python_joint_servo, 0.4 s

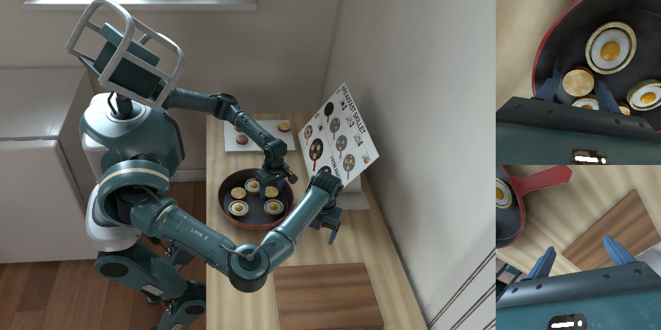R joints 83 44 -80 88 -95 94 -11, 520 -238 143, 1 1 -100, 81 -58 0, 90. L joints 62 18 -76 88 63 -94 0, 457 41 19, 0 1 -100, -91 -41 0, 65. Torso joints 380. Base. Camera 190 -853 1068, 14 70 -70, 99 -16 3
right.servo_j([1.447, 0.766, -1.402, 1.528, -1.665, 1.636, -0.196])
right.gripper.move(0.090)
left.servo_j([1.087, 0.314, -1.330, 1.536, 1.105, -1.633, 0.008])
left.gripper.move(0.065)
torso.move(0.380)
base.move(0.000, 0.000, 0.000)

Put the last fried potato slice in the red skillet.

left.servo_j([1.121, 0.324, -1.300, 1.569, 1.140, -1.684, 0.023])
